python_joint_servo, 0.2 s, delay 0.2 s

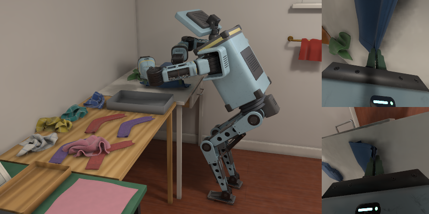R joints 130 -9 -98 98 97 -106 95, 363 43 840, 9 -42 -90, -19 88 -43, 4. L joints 110 38 -77 95 82 -63 69, 613 105 833, 28 -46 -84, -17 84 -51, 4. Torso joints 309. Base. Camera -512 2043 1489, 43 -83 -36, -89 -45 -2
right.servo_j([2.273, -0.159, -1.706, 1.719, 1.700, -1.841, 1.655])
right.gripper.move(0.004)
left.servo_j([1.915, 0.663, -1.336, 1.650, 1.429, -1.103, 1.202])
left.gripper.move(0.004)
torso.move(0.309)
base.move(0.000, 0.000, 0.000)

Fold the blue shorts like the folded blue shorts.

right.servo_j([2.230, -0.224, -1.736, 1.642, 1.666, -1.843, 1.657])
right.gripper.move(0.000)
left.servo_j([1.860, 0.717, -1.337, 1.662, 1.448, -1.018, 1.140])
left.gripper.move(0.000)
torso.move(0.312)
